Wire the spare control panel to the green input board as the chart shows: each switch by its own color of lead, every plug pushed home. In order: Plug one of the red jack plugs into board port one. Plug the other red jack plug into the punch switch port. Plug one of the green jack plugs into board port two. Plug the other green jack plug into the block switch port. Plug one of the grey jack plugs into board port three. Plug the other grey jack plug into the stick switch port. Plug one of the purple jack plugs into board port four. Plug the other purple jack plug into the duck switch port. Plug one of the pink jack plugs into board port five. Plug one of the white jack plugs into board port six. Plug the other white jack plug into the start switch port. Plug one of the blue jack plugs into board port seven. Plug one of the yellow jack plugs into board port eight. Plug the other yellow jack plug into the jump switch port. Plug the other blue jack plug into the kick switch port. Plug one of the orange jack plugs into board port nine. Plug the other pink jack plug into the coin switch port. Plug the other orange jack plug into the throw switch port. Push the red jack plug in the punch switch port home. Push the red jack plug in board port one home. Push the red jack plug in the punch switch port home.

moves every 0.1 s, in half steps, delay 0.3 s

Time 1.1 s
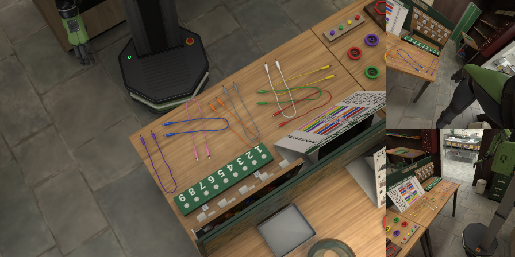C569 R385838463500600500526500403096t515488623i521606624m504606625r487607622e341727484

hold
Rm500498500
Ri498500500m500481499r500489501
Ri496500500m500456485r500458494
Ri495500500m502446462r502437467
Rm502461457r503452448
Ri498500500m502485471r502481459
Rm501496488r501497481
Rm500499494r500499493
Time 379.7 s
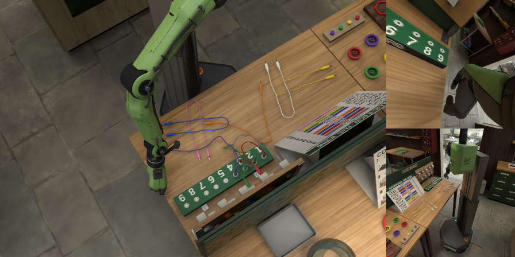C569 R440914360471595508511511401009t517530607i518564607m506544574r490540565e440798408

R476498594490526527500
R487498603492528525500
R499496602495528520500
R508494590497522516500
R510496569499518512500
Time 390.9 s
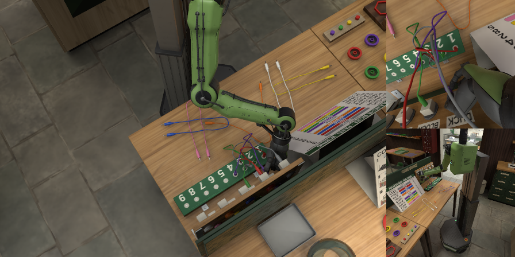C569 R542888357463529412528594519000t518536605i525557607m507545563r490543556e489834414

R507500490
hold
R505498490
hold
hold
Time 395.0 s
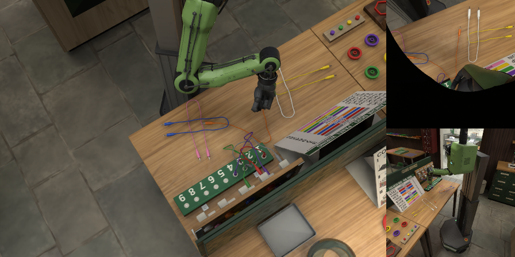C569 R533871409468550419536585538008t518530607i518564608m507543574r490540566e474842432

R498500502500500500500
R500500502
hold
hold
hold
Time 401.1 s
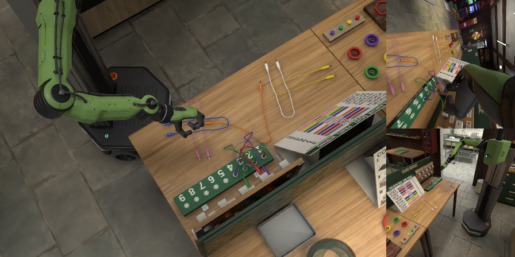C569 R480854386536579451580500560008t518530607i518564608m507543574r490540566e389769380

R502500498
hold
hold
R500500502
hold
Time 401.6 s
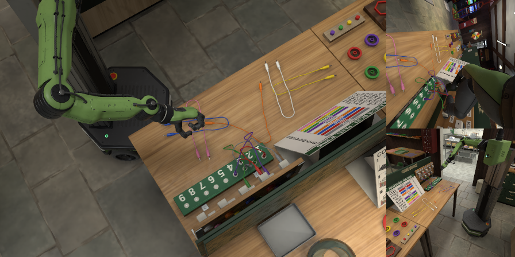C569 R480854385536579451580500560008t518530607i518564608m507543574r490540566e389769380

R500506502
R500514500e496518500
R500524500e498528500
R500534500e498536500
R502544500e496544500
R502552502e494552500
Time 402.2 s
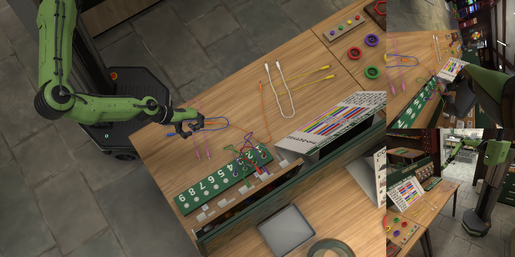C569 R480857385537579451580500560008t518530607i518564608m507543574r490540566e388772380

R502556502500500500500e490556501
R504554502e492554501
R504552502e496550500
R506550502e500546500
R506548502e500544500
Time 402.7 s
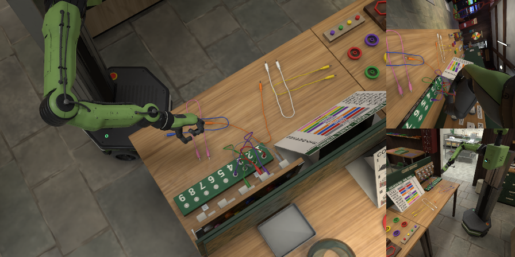C569 R479869385537579452580499560008t518530607i518564608m507543574r490540566e387783380

R506548502e500544500
R506552502e498548500
R504550502e498548500
R506550502e498546500
R506548502e500544500
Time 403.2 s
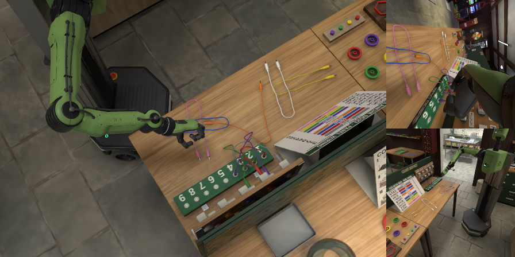C569 R479883385537579452580499560008t518530607i518564608m507543574r490540566e387798380

R506550502e498546500
R506552502e498548500
R504550502e498548500
R506548502e500544500
R506550502e500546500
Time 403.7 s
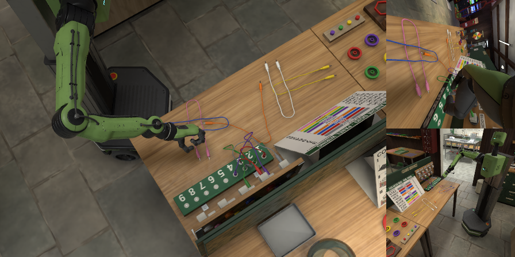C569 R479895385537579452580499560008t518530607i518564608m507543574r490540566e387811380

R506550502e498546500
R504546502e502542500
R504538502e508534499
R504528502e508526499
R502516502e504514500
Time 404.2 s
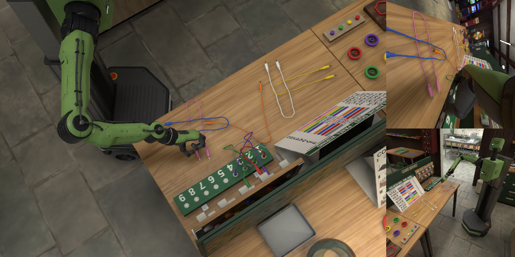C569 R479906385537579452580499560008t518530607i518564608m507543574r490540566e387820380

hold
hold
hold
hold
R500500500
hold
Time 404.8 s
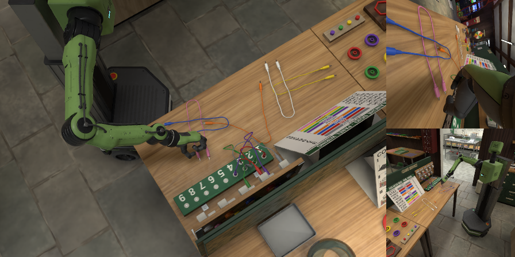C569 R480911385537579451580500560008t518530607i518564608m507543574r490540566e389826380

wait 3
R498502498493504490500
R496506498485508481500
R496512500481512479500
R498518502481514485500
R500526506481514491500
R503530508484512497500
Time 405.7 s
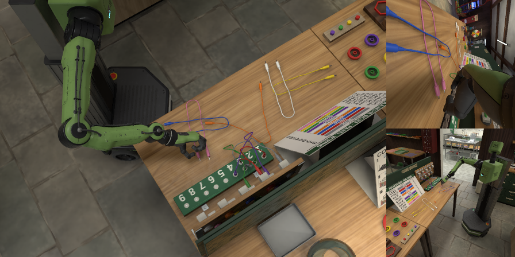C569 R480912384541572444582497557008t518530607i518564608m507543574r490540566e382835380

R502532506490508501500
R500532502
R500526500
R502520500
hold
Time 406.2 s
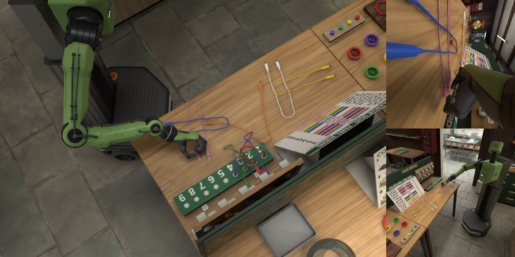C569 R479919385538563432588500548008t518530607i518564608m507543574r490540566e372865391

R500506500500500500500
hold
hold
hold
Rt501505500i500496500
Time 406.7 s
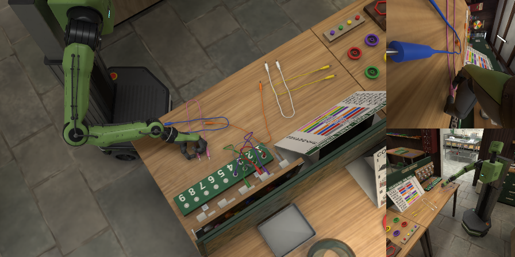C569 R480922385538562431588500548008t517530606i518564607m507543574r490540566e371870395

R502506498
Ri501495500
Ri501495500
hold
Rt501502500i501495500
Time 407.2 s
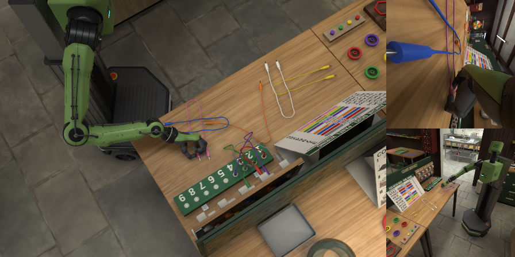C569 R480922385538562432588499548003t517534606i518562607m507543574r490540566e371871395

Rt501504497i501494497m500500499r500500499
R498506494t502512492i502487492m500500497r500500497
Rt503518488i504482488
R500502496i504483489m500500497r500500497
Rt503519489i504482489m500500497r500500497
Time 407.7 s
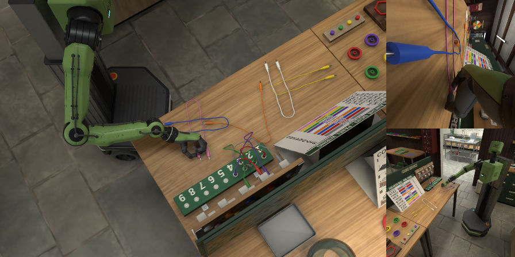C569 R480922385538562432588499548000t517535606i518558607m507543573r490540565e372871395

R500500498m500500497
R500490498m500500497r500501497
R500478498t503517489i504483490m500500497
R500460500t502513492i503487493m500500497r500501497
R500450502t502509495i502492496m500500497
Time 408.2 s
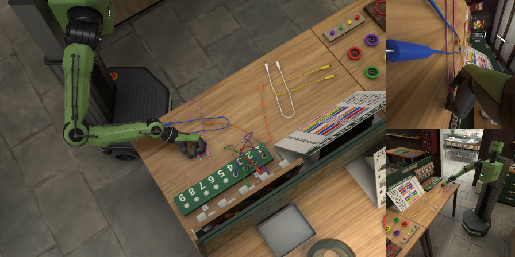C569 R480921385538562431588500548000t517536606i518558607m507543568r490540561e371870395

R500464502t501508495m500500497r500501497
Rm500501498
R500498500r500501499
hold
R500498498
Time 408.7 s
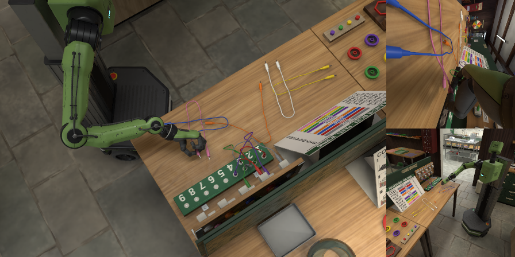C569 R480913385538562432588500548000t517535606i519558608m507544563r490542556e374858388

R503496486512490501500t501506497i500494497m500501500
R508492475524480502500i500495497
R511492477537478508500
R509492487545484511500t501504498i501496498
R507490490553492513500
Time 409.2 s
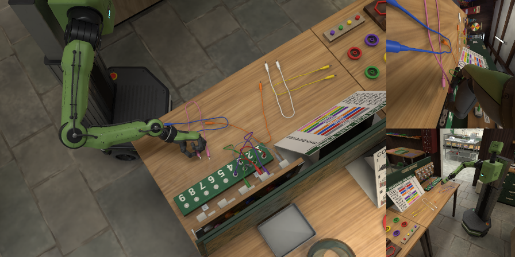C569 R481912382542568440584496554001t517535606i519558608m507545563r490543556e377846383

R501486488557498514500i500497498
R493484482559506514500
R486484477559512514500
R478484469559516514500t500503498
R468484464559520514500
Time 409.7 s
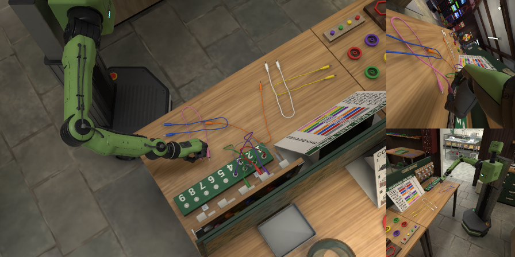C569 R482910380537591481582478553001t518535606i518558607m507545563r490543556e388827380

R457486459557522516500
R449488455555522518500t501504498
R439490448554524523500t501505498i501495499
R430488444552526525500t501506497i501495498
R422486439548528527500t501507497i501494497
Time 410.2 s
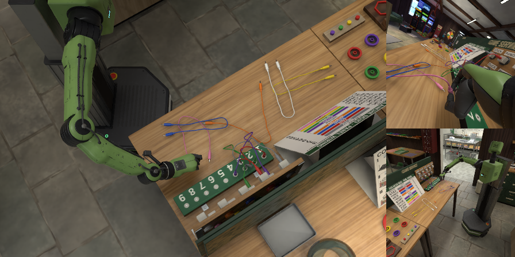C569 R473906373526594522592469525001t517535606i518558607m507545563r490543556e387828380

R418484437546530527500t501508496i501493496
R414480437546532529500t501509496i502492496
R416478443542532527500t501510495
R446484465525520516500i501491496
hold
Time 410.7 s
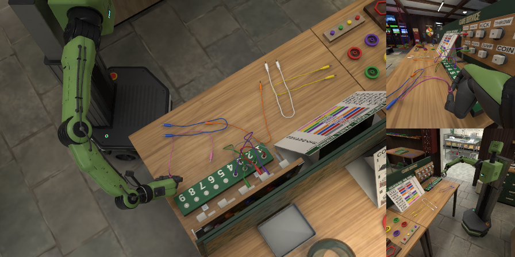C569 R453902358517580558599487489001t518535606i518557608m507545563r490543556e384832380

R500500502500500502500t501508496i501492496
Rt501506497i501495497
R500500502t501505498i501496498
hold
hold
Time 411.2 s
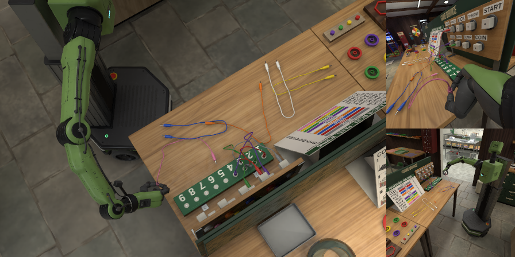C569 R443899353517572568597500476001t517535606i518557608m507545563r490543556e382834380

Rr500500501 B508500507
B523500519
R508500501 B538501534
R514502503 B548502544
B552502547
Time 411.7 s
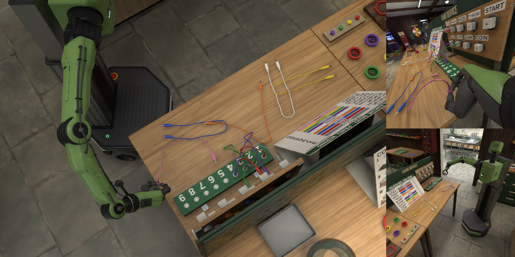C569 R446899353516572568597499477001t517535607i519557608m507545563r490543556e383834380

B548502541
B536501532
B519501517
R490498497
R490496497
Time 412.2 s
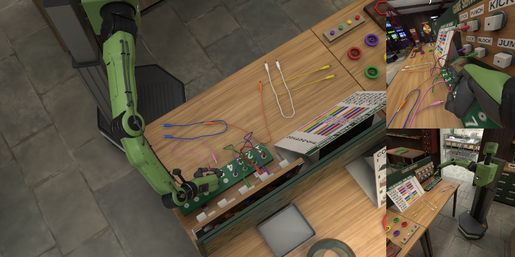C569 R494900368505572569600500492001t517535607i519557608m507545563r490543557e425834384

hold
hold
hold
hold
hold
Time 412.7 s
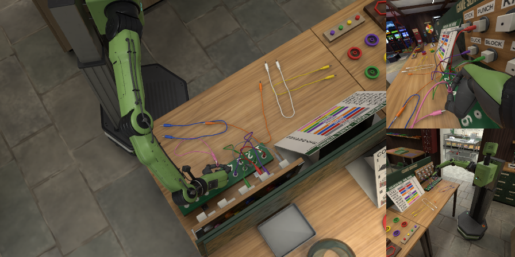C569 R498899369505572569600500494001t517535607i519557608m507545563r490543557e433834386

hold
hold
hold
hold
hold
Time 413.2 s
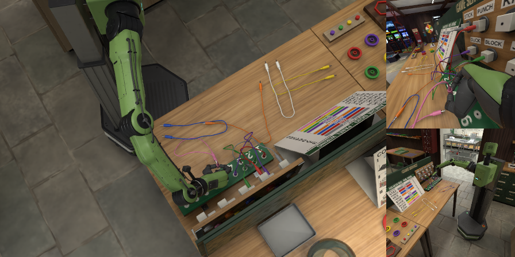C569 R499899369505572569600500493001t517535607i519557608m507545563r490543557e433834386

hold
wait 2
R493504486504512504500
R490512473507524508500
R506522466498528506500
R528526466486528501500
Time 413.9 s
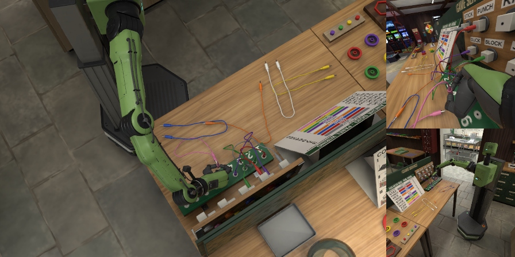C569 R499899369505572569600500493001t517535607i519557608m507545563r490543557e433834386

R538528471482524499500m500500501
R537526480482520499500t501506497i501494497
R523516488488512499500t501507496m499500500r500500499
Rt501508496i501493496m500500499
Rt501507496
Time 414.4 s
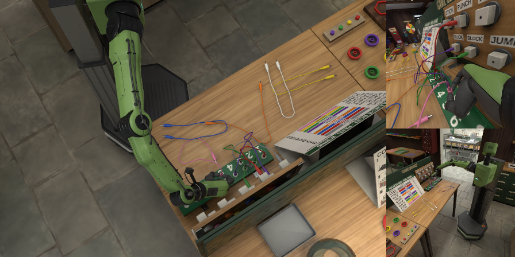C569 R504906360519576562595501469001t517535607i519557608m507545563r490543557e432836386

Rt501504498i501496498
hold
Rm500500501
R500500502r500500501
hold
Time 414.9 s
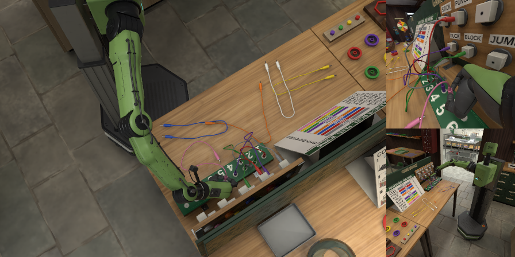C569 R506907359521579558594500466001t518535606i519557608m507545563r490543556e432836386

hold
hold
hold
hold
hold
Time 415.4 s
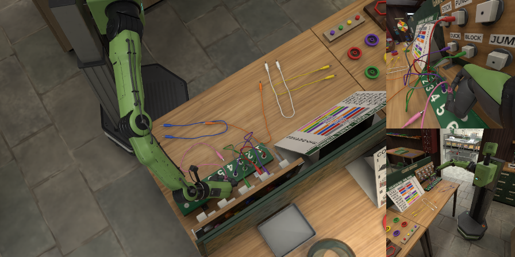C569 R506907359521578558594500466001t518535606i519557608m507545564r490543557e432836386

hold
hold
hold
hold
hold
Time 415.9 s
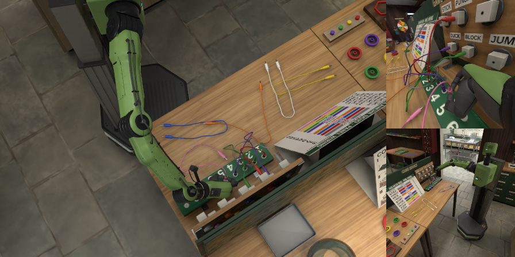C569 R506907359521578558594500466001t518535606i519557608m507545564r490543557e432836386

hold
hold
hold
hold
R500500502502502498500
